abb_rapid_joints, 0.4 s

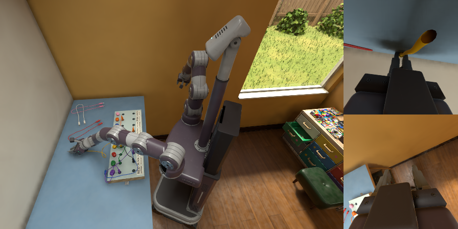R joints 62 -13 31 122 1 7 12, 234 -517 259, 26 -48 -84, -95 -28 -13, 60. L joints -3 89 -5 51 67 -21 128, 765 226 18, 77 29 -57, -35 94 0, 11. Torso joints 671. Base. Camera -55 606 1043, 22 -68 -70, -94 -35 5
T_ROB_R: MoveAbsJ [62.2,-12.9,30.6,121.6,1.4,7.3,12.4], vmax, fine, tool0;
T_ROB_R: g_MoveTo 60.3;
T_ROB_L: MoveAbsJ [-2.9,89.4,-5.1,51.5,67.2,-20.7,128.1], vmax, fine, tool0;
T_ROB_L: g_MoveTo 11.5;
Set_torso [670.5];
Set_base [0.0,0.0,0.0];

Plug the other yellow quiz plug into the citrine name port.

T_ROB_R: MoveAbsJ [62.2,-12.9,30.6,121.6,1.5,7.4,12.3], vmax, fine, tool0;
T_ROB_L: MoveAbsJ [-3.0,85.6,-4.3,55.3,66.4,-20.1,127.5], vmax, fine, tool0;
T_ROB_L: g_MoveTo 0.0;
Set_base [0.1,-0.2,0.0];
